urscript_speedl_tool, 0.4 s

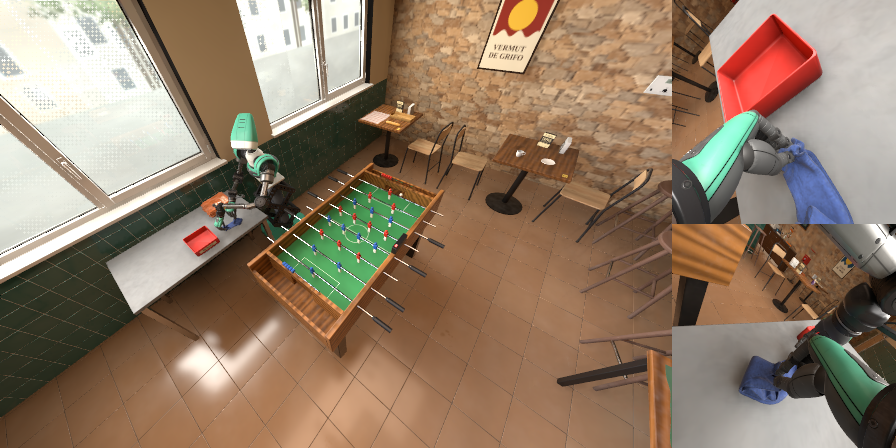R -973 1380 1362, -3 97 -23, -10 -23 -97, 0, tips 16 40 125, 19 53 126, 6 45 63, -10 43 56, -22 42 51. L -1051 1405 1271, 14 98 17, 62 -22 75, 0, tips 16 -40 125, 22 -55 127, 3 -49 126, -13 -47 122, -27 -49 110. Base. Camera 1436, -4 74 67, 100 6 0

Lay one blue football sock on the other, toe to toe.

speedl(in_tool([-0.031, 0.000, 0.025, -0.15, -0.01, 0.00]), a=5) # right
rq_move(255) # right
set_thumb([0.000, 0.000, 0.000]) # right
set_index([0.000, 0.000, 0.000]) # right
set_middle([0.000, 0.000, 0.000]) # right
set_ring([0.000, 0.000, 0.000]) # right
set_little([0.000, 0.000, 0.000]) # right
speedl(in_tool([0.000, 0.000, 0.000, 0.00, 0.00, 0.00]), a=5) # left
rq_move(255) # left
set_thumb([0.000, 0.000, 0.000]) # left
set_index([0.000, 0.000, 0.000]) # left
set_middle([0.000, 0.000, 0.000]) # left
set_ring([0.000, 0.000, 0.000]) # left
set_little([0.000, 0.000, 0.000]) # left
set_base([0.000, 0.000, 0.000])
